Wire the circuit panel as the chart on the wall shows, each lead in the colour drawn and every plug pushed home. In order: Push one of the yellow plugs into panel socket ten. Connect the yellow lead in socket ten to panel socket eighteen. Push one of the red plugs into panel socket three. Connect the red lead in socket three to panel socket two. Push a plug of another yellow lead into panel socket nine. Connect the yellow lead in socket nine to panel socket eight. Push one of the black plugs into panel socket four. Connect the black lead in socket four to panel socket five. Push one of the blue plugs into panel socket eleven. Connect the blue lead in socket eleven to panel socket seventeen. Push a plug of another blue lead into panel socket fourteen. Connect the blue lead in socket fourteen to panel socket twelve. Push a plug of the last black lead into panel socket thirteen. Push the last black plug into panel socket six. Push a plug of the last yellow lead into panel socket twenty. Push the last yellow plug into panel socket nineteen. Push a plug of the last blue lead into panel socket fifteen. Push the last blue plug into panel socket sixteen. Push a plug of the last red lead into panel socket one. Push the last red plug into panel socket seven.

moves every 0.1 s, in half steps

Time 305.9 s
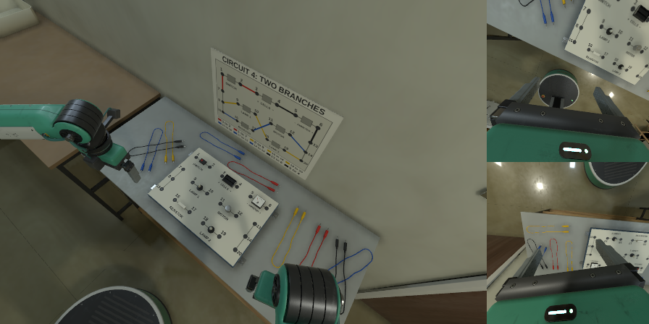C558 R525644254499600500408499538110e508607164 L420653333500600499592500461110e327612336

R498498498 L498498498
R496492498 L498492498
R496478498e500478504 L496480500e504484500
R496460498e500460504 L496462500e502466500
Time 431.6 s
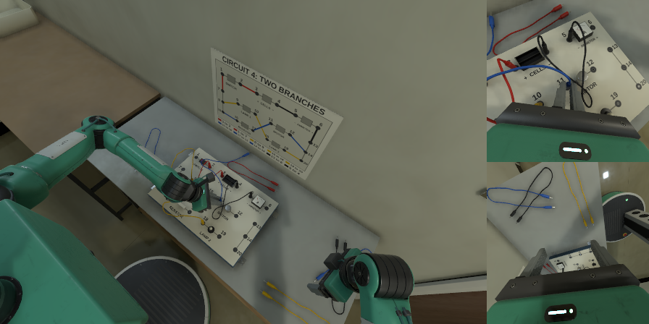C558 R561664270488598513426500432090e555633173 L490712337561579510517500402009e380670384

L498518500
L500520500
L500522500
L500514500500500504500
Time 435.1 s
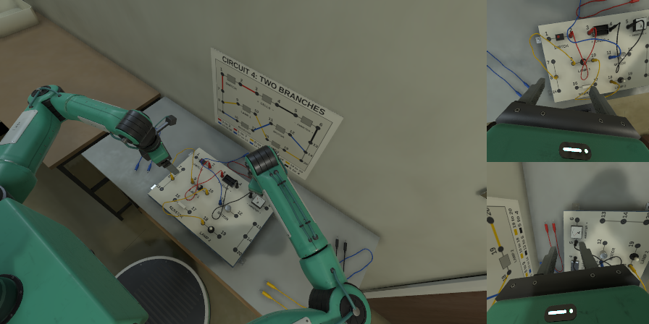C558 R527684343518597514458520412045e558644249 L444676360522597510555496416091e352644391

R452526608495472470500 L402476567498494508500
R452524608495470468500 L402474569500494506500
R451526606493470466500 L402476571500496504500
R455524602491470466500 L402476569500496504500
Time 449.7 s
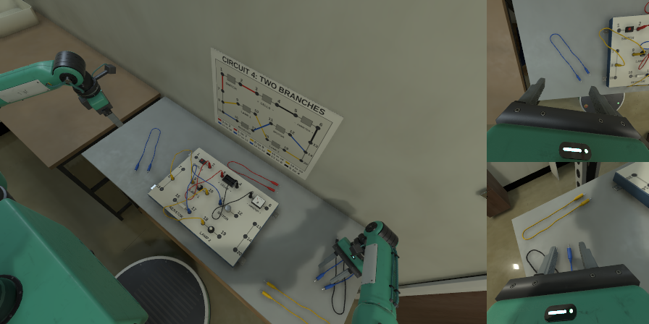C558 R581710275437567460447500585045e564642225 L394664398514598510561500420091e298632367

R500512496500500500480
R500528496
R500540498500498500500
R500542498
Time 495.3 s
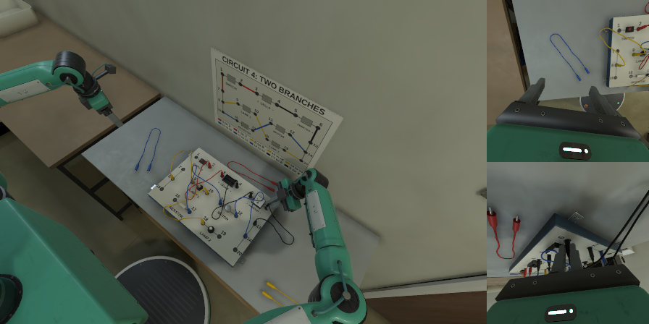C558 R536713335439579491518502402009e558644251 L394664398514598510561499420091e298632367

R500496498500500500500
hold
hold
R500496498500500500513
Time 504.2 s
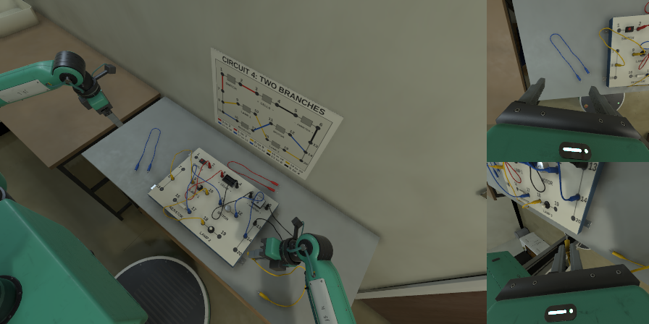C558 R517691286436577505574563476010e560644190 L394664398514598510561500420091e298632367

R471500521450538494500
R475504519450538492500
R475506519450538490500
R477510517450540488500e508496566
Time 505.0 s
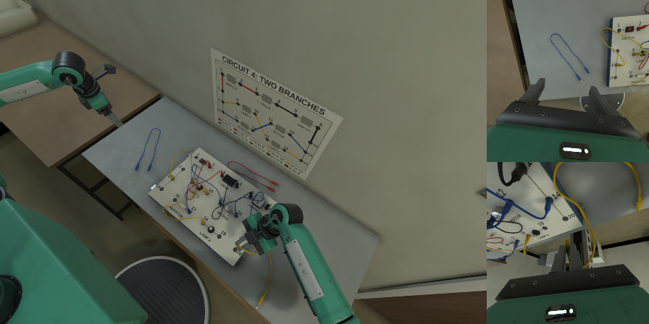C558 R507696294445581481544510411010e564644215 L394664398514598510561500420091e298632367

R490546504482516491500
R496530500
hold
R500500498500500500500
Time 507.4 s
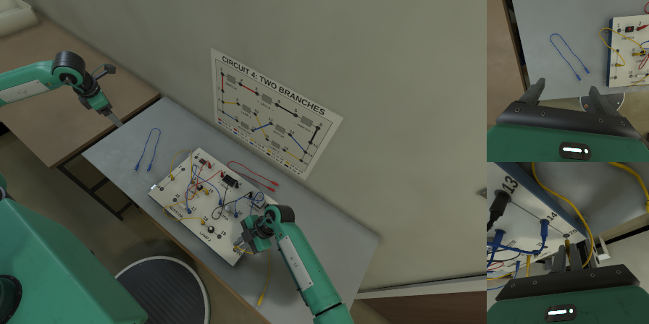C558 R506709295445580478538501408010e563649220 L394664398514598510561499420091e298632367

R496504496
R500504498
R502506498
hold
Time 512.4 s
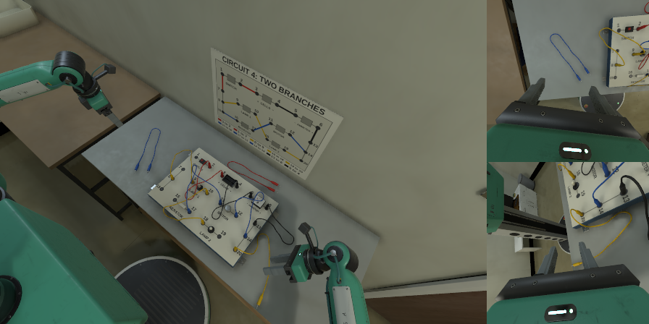C558 R530691277424565502549554569045e558648184 L394664398514598510561499420091e298632367

R530512453552466504500
R530514451554466504500
R528516453554466504500
R527516455552466502500
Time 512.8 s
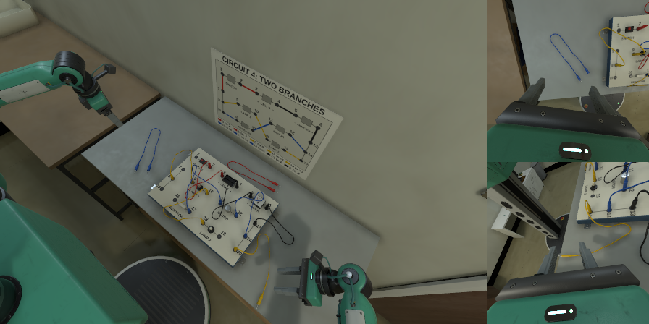C558 R537694267421561508527522594045e554645174 L394664398514598510561500420091e298632367

R523518461542474501500
R519518465530482499500
R511510480
R504502492504496500500
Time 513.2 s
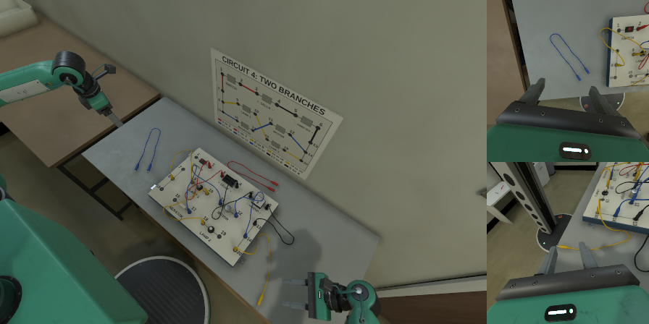C558 R541697261420559511514500599045e552643170 L394664398514598510561500420091e298632367

hold
R498498500500500500500
R498500498500500500480
R488510494500490498500
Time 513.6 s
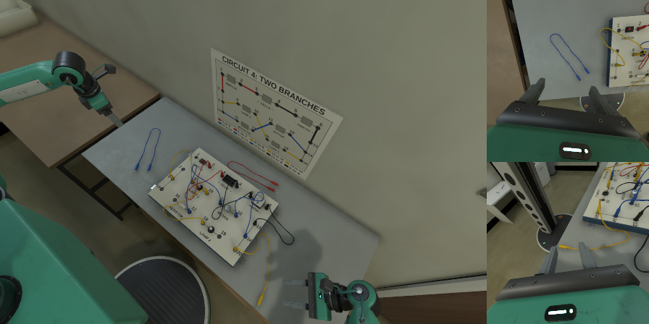C558 R541697261420559511513500599032e552643170 L394664398514598510561500420091e298632367

R476520493500478496500
R470526493500464494500
R472528493500456494500e515528544
R476526495500454494500
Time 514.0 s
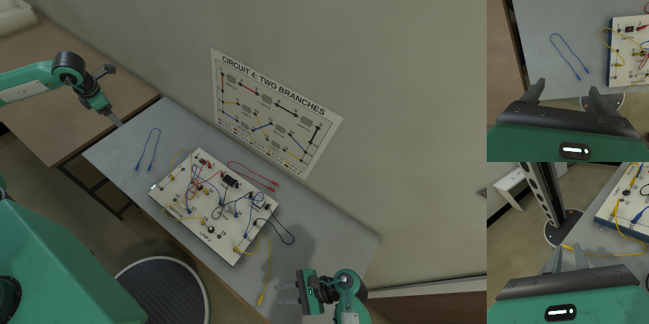C558 R536703259422561492490500600025e554648176 L394664398514598510561500420091e298632367

R480524495500454496500
R482522493500456498500
R484520493498458500500
R484520495498460502500
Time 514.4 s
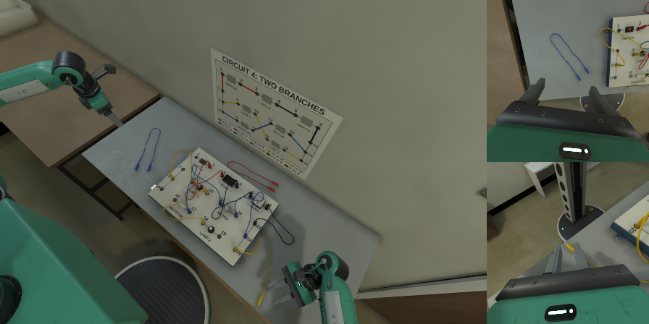C558 R532708258429563468459500591025e557654185 L394664398514598510561500420091e298632367

R486520496498460502500
R488520494498462504500e510516550
R488522494496464504500e512504552
R486530496496470504500e510504546
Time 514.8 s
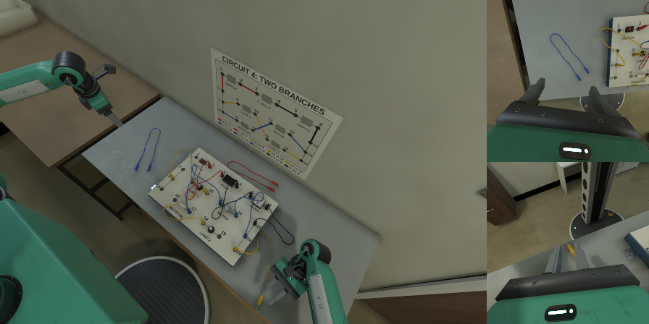C558 R530713258439560448436500577025e559658195 L394664398514598510561500420091e298632367

R486540496498478504500e505506536
R490540496e505500526
R494534496500496500500e505492518
R496526496e502498514
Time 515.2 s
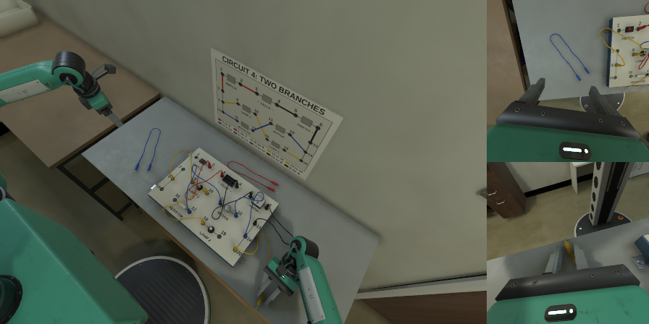C558 R527721257444558442428500570025e560658201 L394664398514598510561500420091e298632367

R498518498
hold
R500504498502502498476
hold
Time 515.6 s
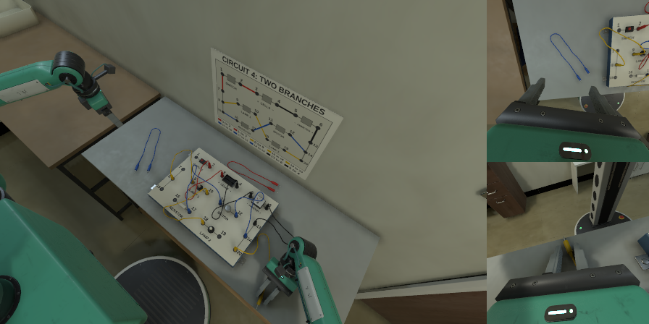C558 R527723257443558442428499569015e560658202 L393664398514598510561499420091e298632367

R502504496500500498500
hold
hold
hold
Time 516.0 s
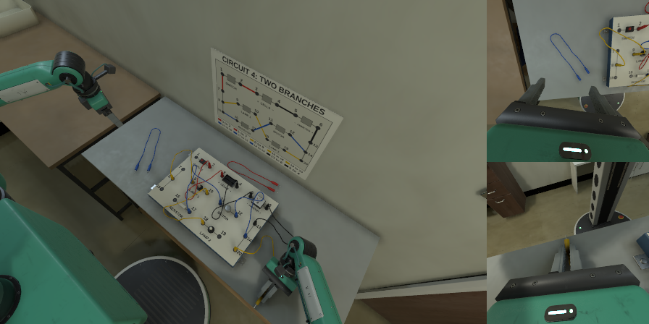C558 R527723258443558442428500569009e560658202 L393664398514598510561499420091e298632367

R496472502
R492440510498502498500e508472504
R483416523492510486500e514452514
R475412531481520475500
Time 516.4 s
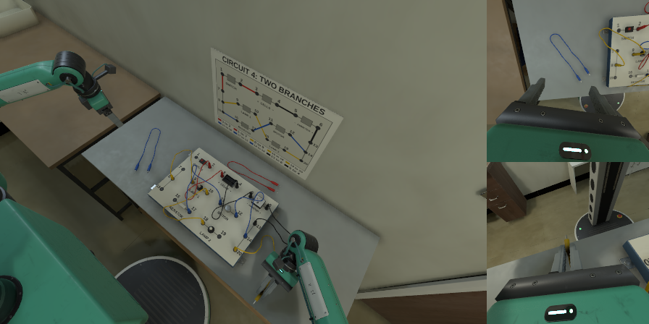C558 R525710261445560442432508573009e561652203 L394664398514598510561500420091e298632367

R471422535475528463500
R471440535471534459500e509466540
R471452535470536455500e510460546
R471460537472538455500e508464548
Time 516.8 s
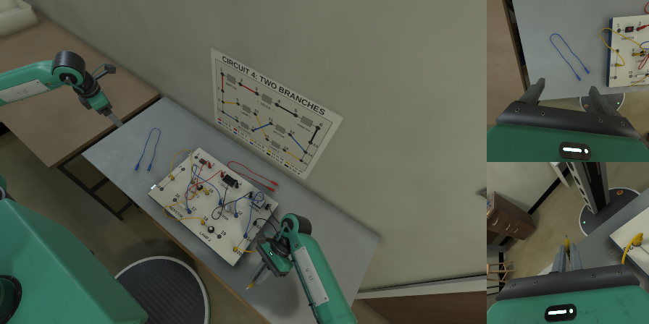C558 R519698269450564441458541581009e564645210 L394664398514598510561500420091e298632367

R471470537472538455500
R471474537472538453500
R469478539474538453500
R469482539476540455500
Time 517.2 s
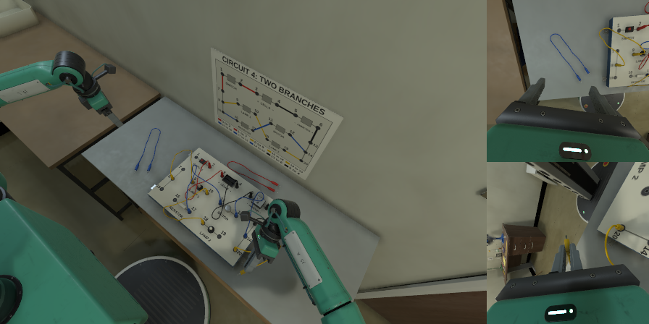C558 R512693277456568441499565576009e564640220 L394664398514598510561500420091e298632367

R467486541476540455500
R467488543478542455500e494474564
R467492543480542455500e492472564
R469494541480542455500e490476562
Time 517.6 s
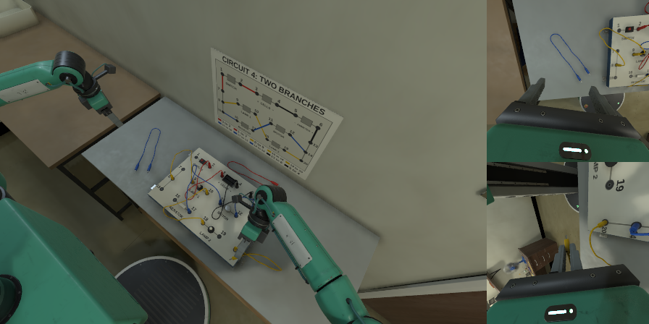C558 R506691286461572442542569559009e563635232 L394664398514598510561500420091e298632367

R469496541480542455500e488476564
R471496539480544455500
R471500537482544455500
R473500535484544454500
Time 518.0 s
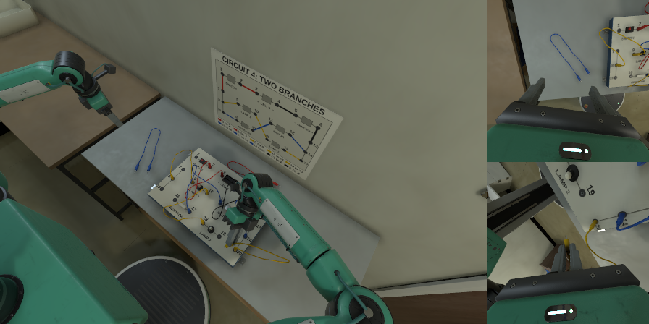C558 R499691295468575443577556530009e561630244 L394664398514598510561499420091e298633367

R475504533484544454500
R479508529486546454500
R479512527488546454500
R481514527488546454500
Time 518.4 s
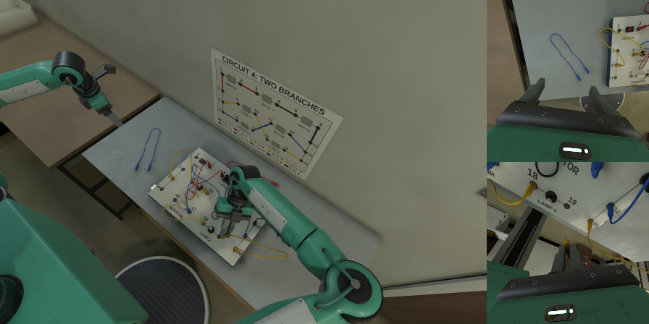C558 R495693302474579444596528496009e557625255 L394664398514598510561499420091e298633367

R483520525489546456500e476474549
R485528521491546458500e476484547
R486538514495532470500
R490546508497518482500e491528522
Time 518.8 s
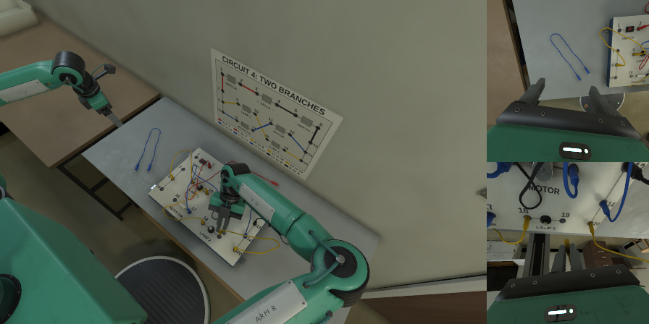C558 R491700306480581445595502468009e553622264 L393664398514598510561499420091e298632367

R496532504500508492500e493528516
R500510500500504498500e500514502
hold
R500498496
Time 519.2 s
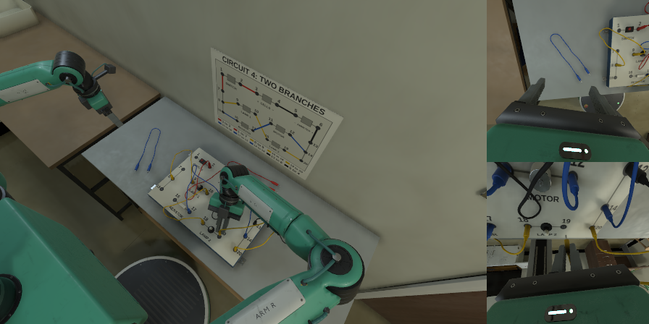C558 R491702307480581445594500465009e552625265 L394664398514598510561499420091e298632367

hold
hold
hold
R502500496
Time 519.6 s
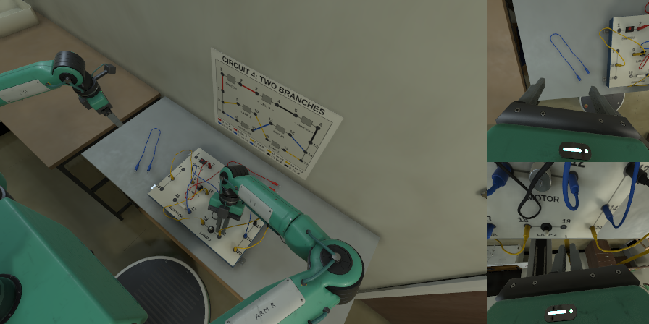C558 R491703307480581445594500466009e552625265 L393664398514598510561499420091e298632367

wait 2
R500498498
hold
R498504502
R496516506
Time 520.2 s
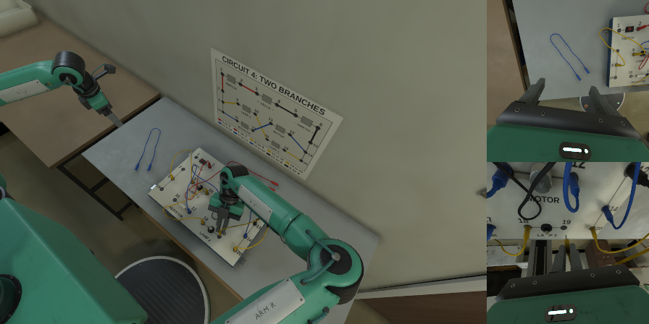C558 R491704307480581445594500466009e552625265 L393664398514598510561499420091e298632367

R496524506
R498522502
R500516498
R500510494
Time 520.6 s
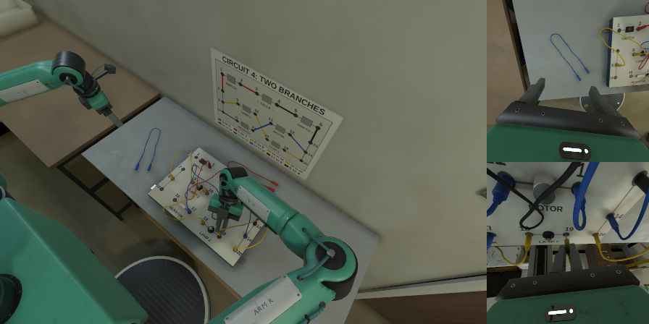C558 R490708308480581445594500466009e551628267 L394664398514598510561499420091e298632367

R498506490
R496506488
R496506492
R500504498
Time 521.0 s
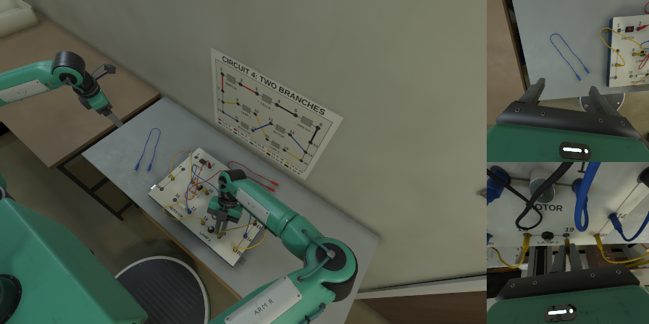C558 R490709307480581445594500466009e551629266 L394664398514598510561499420091e298632367

R502504500
hold
hold
hold
R500508498500500500500
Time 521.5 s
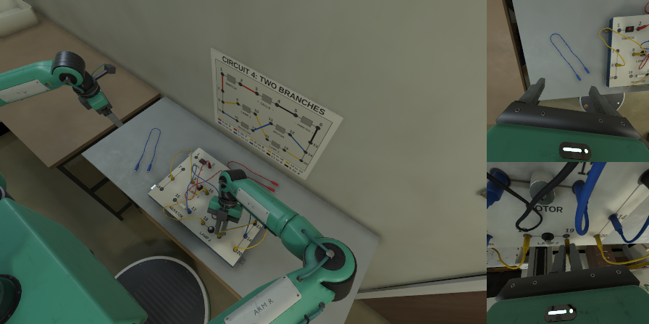C558 R490710307479581445594500466009e551630267 L393664398514598510561499420091e298632367

R500514498498500500500
R500518498
R500518496
R500520494
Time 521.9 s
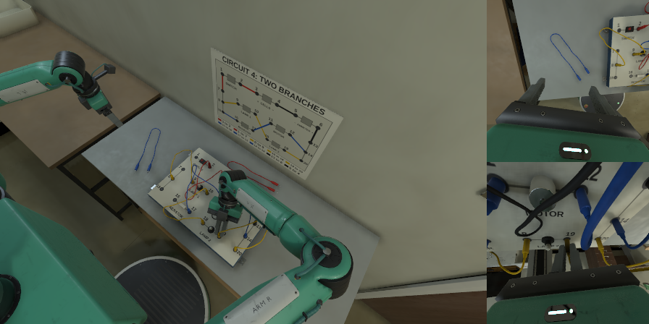C558 R490712307480580443594500466009e551631268 L393664398515598510561499420091e298632367

R500518494
hold
hold
R500504496502500500500
R500498498500500500500
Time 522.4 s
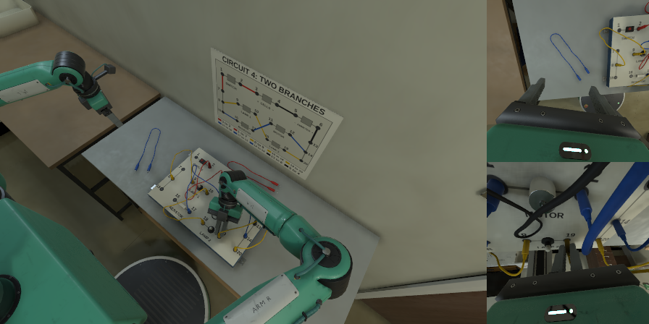C558 R490712307479580443594500466009e551632268 L393664398514598510561499420091e298632367

R500496498
hold
hold
R500496498500500500513
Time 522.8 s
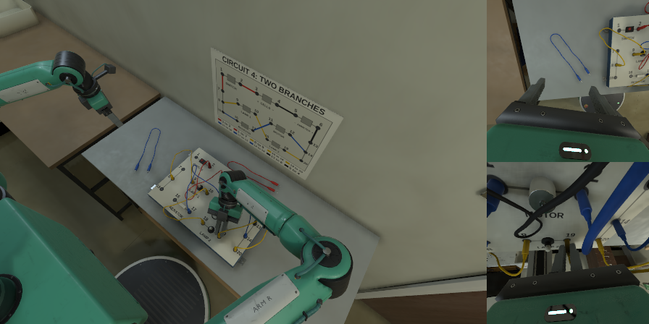C558 R490712307479580443594500466009e551632268 L394664398514598510561499420091e298632367

hold
hold
hold
hold
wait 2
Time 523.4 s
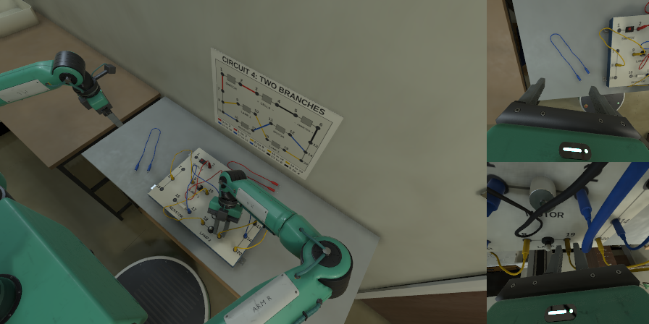C558 R490712307479579443594500466022e551631268 L393664398514598510561499420091e298632367

R506476512 L510520488496498500500
R513450530500502498500 L521546477490494502500
R515424540502510494500 L531568469478484503500
R513414540506520490500 L535578463466476505500
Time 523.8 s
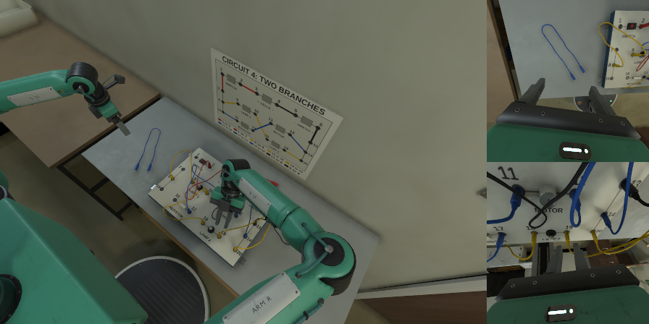C558 R492700314479581445592497461022e550626269 L398675394513599500567491426091e301634369

R511424526511536482500e505440482 L533576463458472507500
R508442512513550478540e513442466 L531568465454470512460
R506458500515556477540 L527558469454468514460
R508464498515560479540 L525554473455468518465
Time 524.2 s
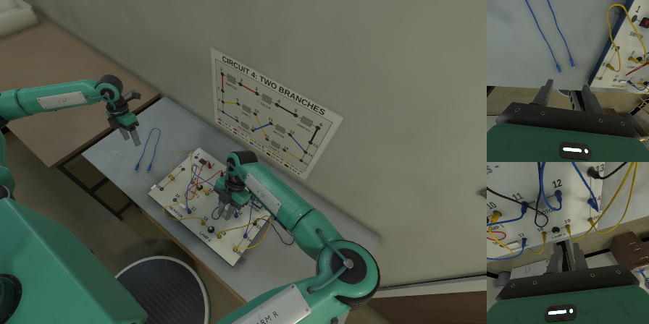C558 R494689316475589461571490431022e552614262 L404689387507595470583477448051e310640376

R510472496513562482540 L521550477455470522500
R512476494514562486540 L521548477455472524500
R512480490512562488540 L519546479457472525500
R514482488512562492530 L517542479457472527500e555532522
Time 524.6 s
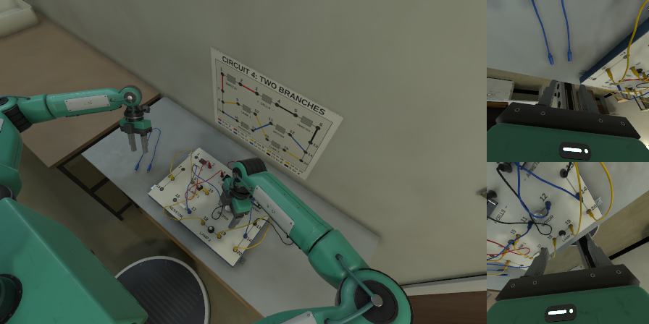C558 R496684315472594482532491406089e557608249 L409700383500580441595481475045e320648381

R516486485512562494500e514478434 L515542481457476531500e555532518
R519486483512562498500e514482430 L516540485461480531500
R529486477510564500500e515490417 L514538486469484527500
R541484469510562504500e515498401 L510532488477488521500
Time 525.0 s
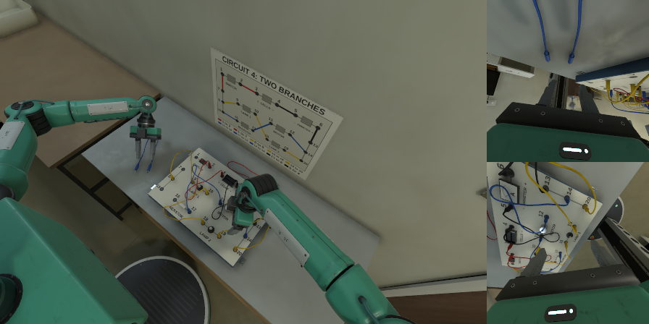C558 R502682312469595503486498401090e560604233 L412708380495561421600497491045e331655384

R557480456510558506500 L504518492
R572474446508554508500
R586470435506546508500 L500498498500500500500
R594470431506540508500
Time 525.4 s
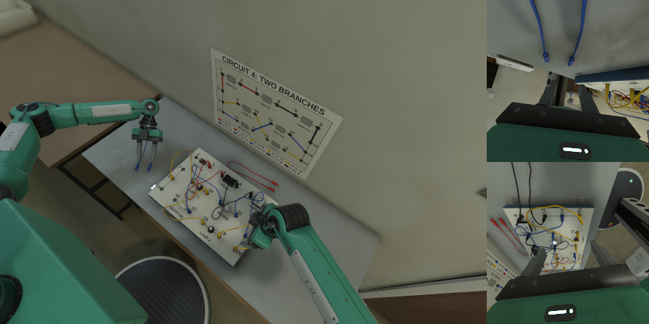C558 R518676300469593520451502413090e561607205 L412710380494558419600500493045e333657384

R598470431504534508500 L500500498
R600468431504528508500
R598468431502522508500
R600468431502520506500
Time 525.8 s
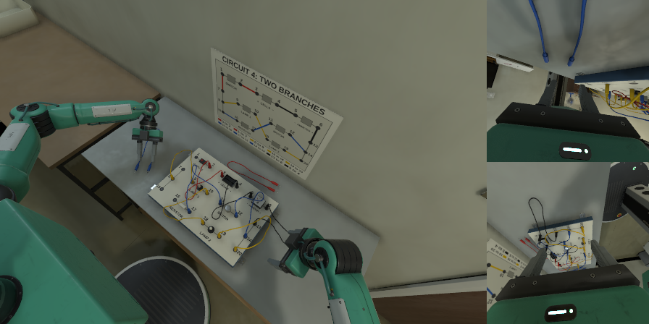C558 R539670286468590530434502425090e556618178 L412710380494558419600500493045e333657384

R600468431502518504500
R598468431502514504500
R582472441500510504500
R561478456500508502500
